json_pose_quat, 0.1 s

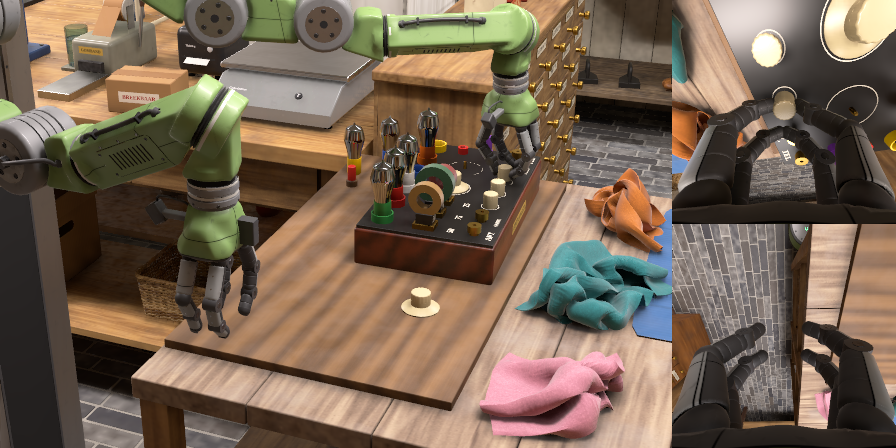R 472 -269 169, 0 0 -100, 0 100 0, 40, tips 18 -28 146, 18 28 146, -18 28 146, -18 -28 146. L 661 465 109, 3 12 -99, -97 26 0, 15, tips 19 15 145, 18 -15 145, -18 -5 145, -18 4 145. Base. Camera 1019 -1263 821, -33 84 -43, 93 37 0
{"right": {"position": [0.472, -0.269, 0.169], "rotation": [0.001, 0.000, -1.000, 0.000], "gripper": 0.040, "thumb": [0.018, -0.028, 0.146], "index": [0.018, 0.028, 0.146], "middle": [-0.018, 0.028, 0.146], "ring": [-0.018, -0.028, 0.146]}, "left": {"position": [0.661, 0.465, 0.109], "rotation": [0.049, -0.607, 0.792, 0.036], "gripper": 0.015, "thumb": [0.019, 0.015, 0.145], "index": [0.018, -0.015, 0.145], "middle": [-0.018, -0.005, 0.145], "ring": [-0.018, 0.004, 0.145]}, "base": [0.000, 0.000, 0.000]}

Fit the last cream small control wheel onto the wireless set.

{"right": {"index": [0.018, 0.028, 0.147], "middle": [-0.018, 0.028, 0.147], "ring": [-0.018, -0.028, 0.147]}, "left": {"position": [0.662, 0.465, 0.099], "gripper": 0.000, "thumb": [0.019, -0.020, 0.123], "index": [0.017, 0.035, 0.106], "middle": [-0.018, 0.041, 0.102], "ring": [-0.018, -0.042, 0.101]}}
